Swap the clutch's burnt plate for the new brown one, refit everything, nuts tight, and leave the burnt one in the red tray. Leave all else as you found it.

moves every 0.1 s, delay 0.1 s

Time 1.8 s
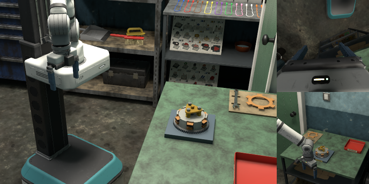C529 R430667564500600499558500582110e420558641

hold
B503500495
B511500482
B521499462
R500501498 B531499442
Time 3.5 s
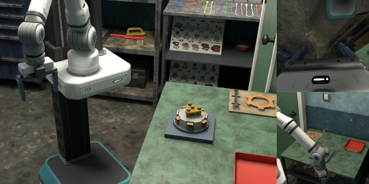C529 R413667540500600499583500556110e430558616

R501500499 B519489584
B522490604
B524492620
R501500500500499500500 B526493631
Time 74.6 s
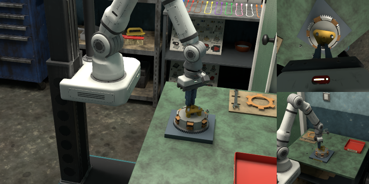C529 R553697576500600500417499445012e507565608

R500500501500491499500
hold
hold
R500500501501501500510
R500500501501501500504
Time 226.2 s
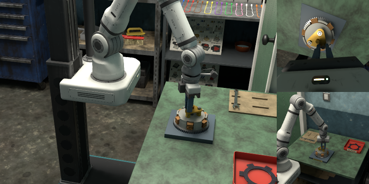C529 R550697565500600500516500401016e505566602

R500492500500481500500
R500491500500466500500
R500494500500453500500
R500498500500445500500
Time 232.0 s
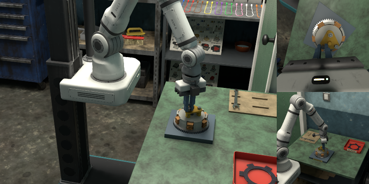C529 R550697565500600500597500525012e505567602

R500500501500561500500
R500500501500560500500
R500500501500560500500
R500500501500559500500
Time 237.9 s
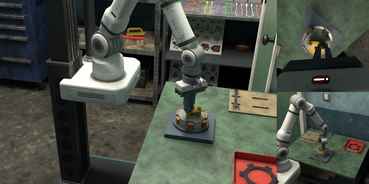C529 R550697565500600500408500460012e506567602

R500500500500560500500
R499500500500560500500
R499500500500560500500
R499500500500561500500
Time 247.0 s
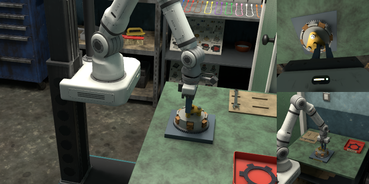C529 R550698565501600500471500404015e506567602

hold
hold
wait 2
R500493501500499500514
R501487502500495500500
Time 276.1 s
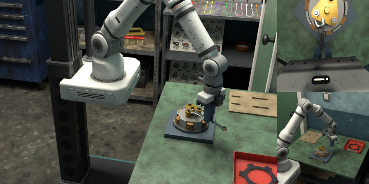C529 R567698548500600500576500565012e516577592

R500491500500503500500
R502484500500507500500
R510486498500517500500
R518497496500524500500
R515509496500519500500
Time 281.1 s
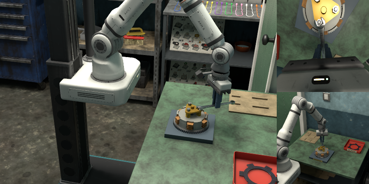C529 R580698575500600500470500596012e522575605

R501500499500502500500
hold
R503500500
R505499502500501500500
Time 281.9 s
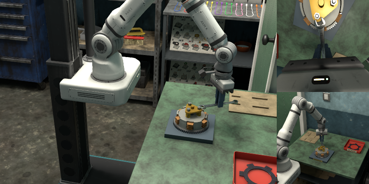C529 R583698576500600500473500596012e523575606

R503490502
hold
hold
hold
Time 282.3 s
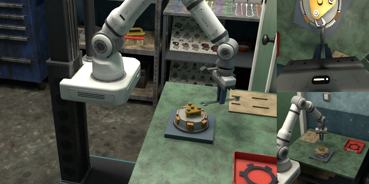C529 R584695577500600500473500596012e523575607

R503492505500495500500
R508486512500490500500
R519488529500484500500
R528495545500479500500
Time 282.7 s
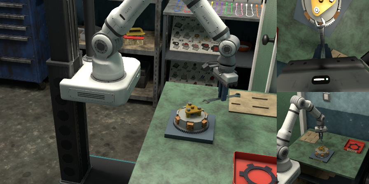C529 R586692580500600500464500593012e522574609

R535500555500476500500
R535500557500476500500
R535500556500476500500
R535502555501476500500
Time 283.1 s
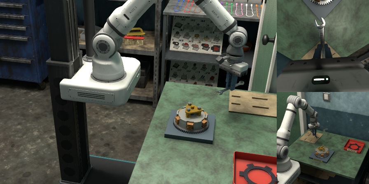C529 R600691602500600500436500577012e528576618

R532513552501474500500
R527527544501472499500
R517544527500472499500
R507554511500476499500
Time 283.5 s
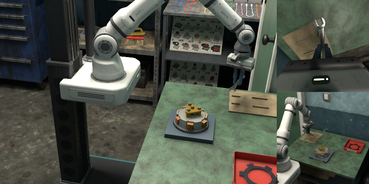C529 R613699622500600500412500547012e538583628

R501549502501482500500
R499534500501488500500
R499519499
R499511499
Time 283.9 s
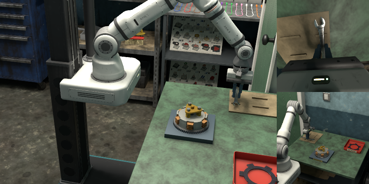C529 R614716624500600501403500525012e547594629

R500505499
hold
hold
R499500500499500500517
hold
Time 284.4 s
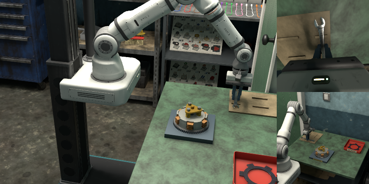C529 R614718623500600501403500525012e548595628

hold
hold
hold
hold
R500491500500499500487
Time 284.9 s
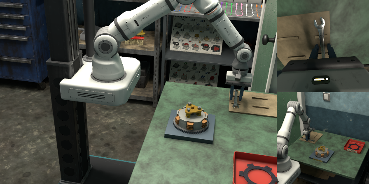C529 R614719623500600500403500525029e548595629

R500479500500498500500
R500462500500493500500
R499450498501488500500
R491446491501484500500
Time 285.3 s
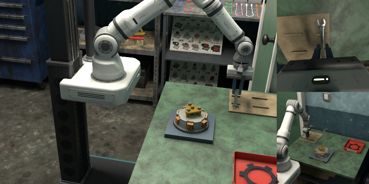C529 R614708623500600500402500519016e545591629

R480452481500483500500
R468469471500483500500
R460486463500484500500
R455497459500484500500
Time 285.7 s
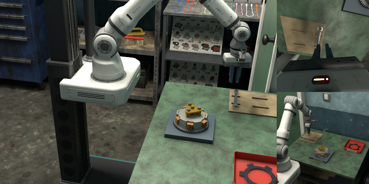C529 R604692615500600500400500495016e533578626

R454499458500485500500
R455499459500485501500
R455500459500485501500
R455500459500485500500
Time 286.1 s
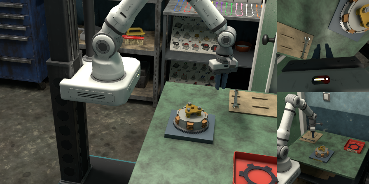C529 R586691598500600501404500474016e522571619

R455500459500486500500
R455499458499485500500
R455500459499485500500
R456500459499485500500
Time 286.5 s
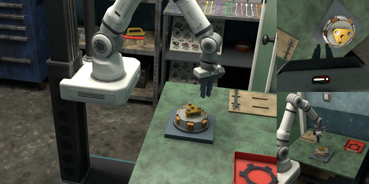C529 R567691581501600500411501454016e512567612

R458500462500486501500
R468499470500489501500
R478500480500493501500
R490500490
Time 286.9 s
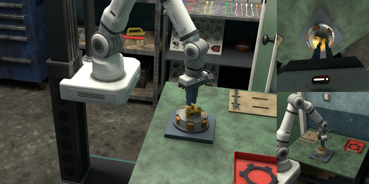C529 R552691567500600501421501439016e503564606

R497500496499499500500
hold
hold
hold
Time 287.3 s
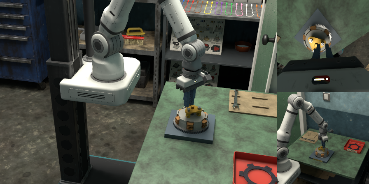C529 R550691565500600500422500438016e502564605

hold
hold
R501500500
hold
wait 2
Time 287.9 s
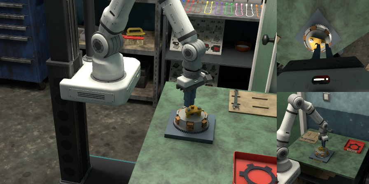C529 R550692565500600500422500438016e502564605

R499506500
R499512500
R499515500
R500512500
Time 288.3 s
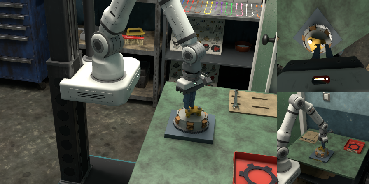C529 R550695565500600500422500438016e504565604

R500507500
R500503500
hold
hold
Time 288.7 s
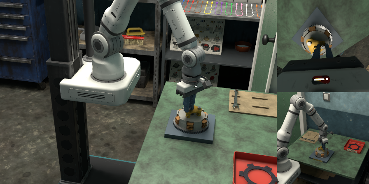C529 R550697565500600500422500438016e506567602

R500499500500500500483
hold
hold
hold
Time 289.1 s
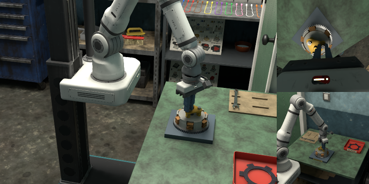C529 R550697565500600500422500438012e506567602

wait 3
R500500500500514500500
R500500500500529500500
R500500500500544500500
R500500500500553500500
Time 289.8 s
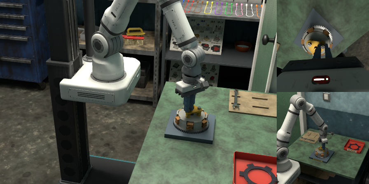C529 R550697565500600500411500454012e506567602

R500500500500558500500
R500500500500559501500
R500500500500559501500
R500500500500559500500
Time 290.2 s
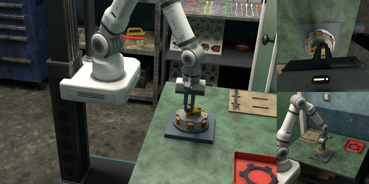C529 R550697565500600500405500530012e506567602

R500500500500559500500
R500500500500559500500
R500500500500559501500
R500500500500560501500
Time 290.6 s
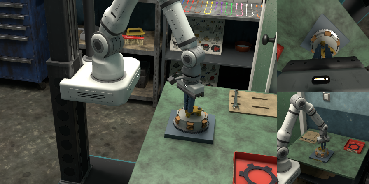C529 R550697565501600500458500591012e506567602

R500500500500560501500
R500500500500559500500
R500500500500559500500
R500500500500559500500
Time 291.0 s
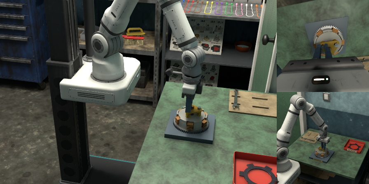C529 R550698565500600500539500592012e506567602

R500500500500559501500
R500500500500559501500
R500500500500559501500
R500500500499560500500
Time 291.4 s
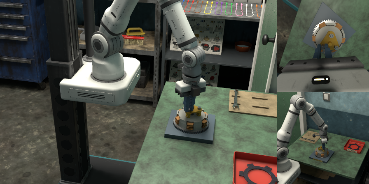C529 R550698565500600500594500533012e506567602

R500500500499560500500
R500500500500559500500
R500500501500559500500
R500500500500558500500
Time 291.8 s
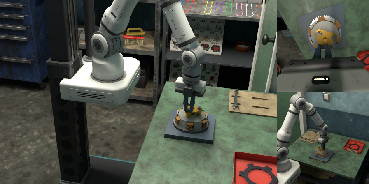C529 R550698565500600500588500452012e506567602

R500500500500551501500
R500500500500540501500
R500500500500524500500
hold
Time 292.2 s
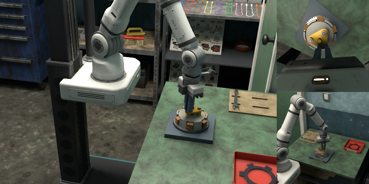C529 R550698565500600500537500407012e506567602

hold
hold
R500500500500501500510
R500500500500500500504
R500500500500500500500
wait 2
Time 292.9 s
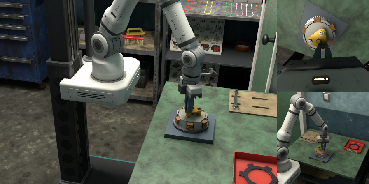C529 R550698565500600500529500404012e506567602

hold
hold
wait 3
R500493500500500500514
R501487502500497500500
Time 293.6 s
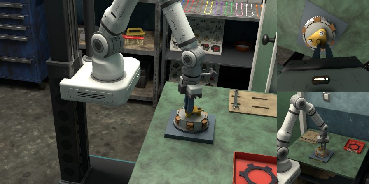C529 R550698565500600500528500404016e506567602

R508484507500482500500
R516486515500464500500
R527491524500451500500
R534496532500445500500
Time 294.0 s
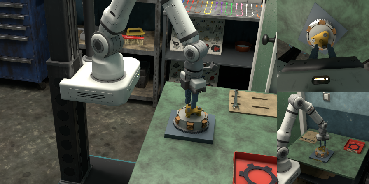C529 R553692568500600500551500414030e504565605

R538500535500443500500
R539500535501442500500
R538500535501442500500
R538500535501442499500
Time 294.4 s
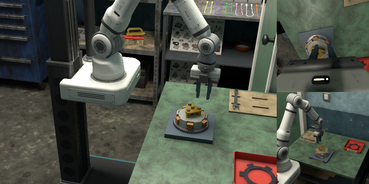C529 R568691581500600500597500476030e511566611

R538500535501442499500
R538500535501442500500
R538500535500442500500
R538501535500442499500
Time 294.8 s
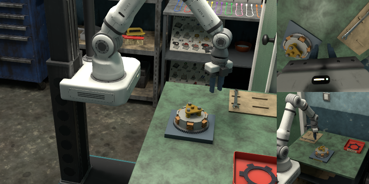C529 R584691596500600500584500555030e520570617

R538500535501442499500
R538500535501442500500
R537501534501442500500
R535504533500442500500
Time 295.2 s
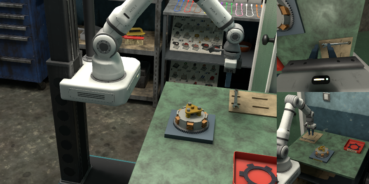C529 R599691610500600500517500599030e529575623

R529511527500442499500
R523520521501442499500
R514532513501443500500
R507538507501446500500
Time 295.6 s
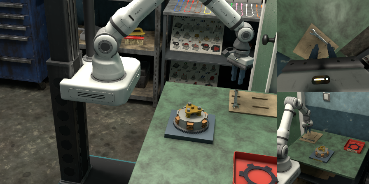C529 R612696621500600500439500579030e538583628

R502534502500457499500
R500523500500471499500
R499512500500485499500
hold
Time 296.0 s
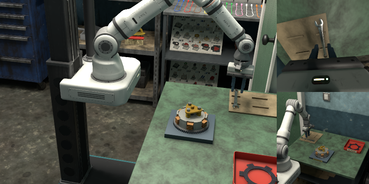C529 R614709623500600500404500529030e544590629

hold
hold
hold
R500505499
R499511499
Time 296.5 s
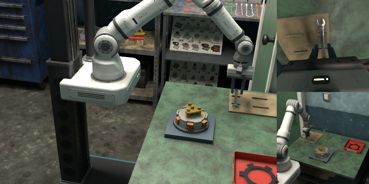C529 R614710623500600500403500525030e544590629

R499516500500501501500
R500517500
R500514500
R500511500
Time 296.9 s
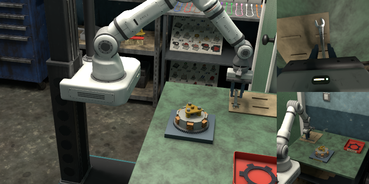C529 R614716623500600500403500526030e547594628

R500505500
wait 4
R500500500500500500470
hold
hold
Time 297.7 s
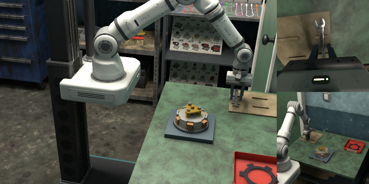C529 R614719623500600500403500526030e548595628

hold
hold
hold
hold
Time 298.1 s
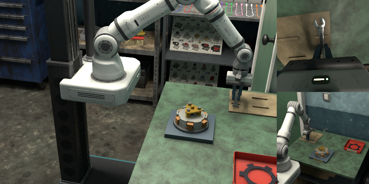C529 R614719623500600500403500526013e548595628

hold
R500491500
R500480500500502500500
R500462500500507499500
R498450498500512500500
